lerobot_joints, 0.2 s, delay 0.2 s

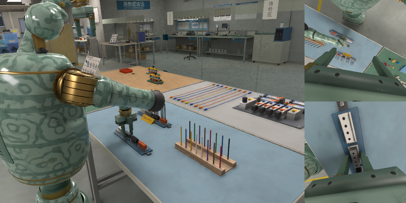R joints 75 15 -96 92 -141 95 -25, 422 -18 831, 1 0 -100, 97 -23 1, 34. L joints 152 25 -93 89 -93 141 -162, 333 104 1369, 0 0 -100, 0 100 0, 110. Torso joints 340. Base. Camera -286 -863 1405, 70 63 -34, 66 -75 -6
{"right_j1.pos": 74.7, "right_j2.pos": 14.6, "right_j3.pos": -95.8, "right_j4.pos": 92.2, "right_j5.pos": -141.2, "right_j6.pos": 95.5, "right_j7.pos": -24.7, "right_grip.pos": 31, "left_j1.pos": 151.8, "left_j2.pos": 25.4, "left_j3.pos": -92.9, "left_j4.pos": 89.2, "left_j5.pos": -93.2, "left_j6.pos": 140.6, "left_j7.pos": -162.5, "left_grip.pos": 100, "t1.pos": 339.8, "forward.pos": 0.0, "left.pos": 0.0, "turn_left.pos": 0.0}

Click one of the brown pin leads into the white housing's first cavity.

{"right_j1.pos": 75.8, "right_j2.pos": 14.9, "right_j3.pos": -95.4, "right_j4.pos": 93.2, "right_j5.pos": -140.8, "right_j6.pos": 96.5, "right_j7.pos": -24.2, "right_grip.pos": 31, "left_j1.pos": 151.8, "left_j2.pos": 25.4, "left_j3.pos": -92.8, "left_j4.pos": 89.3, "left_j5.pos": -93.2, "left_j6.pos": 140.6, "left_j7.pos": -162.4, "left_grip.pos": 100, "t1.pos": 339.9, "forward.pos": -0.1, "left.pos": -0.2, "turn_left.pos": 0.0}
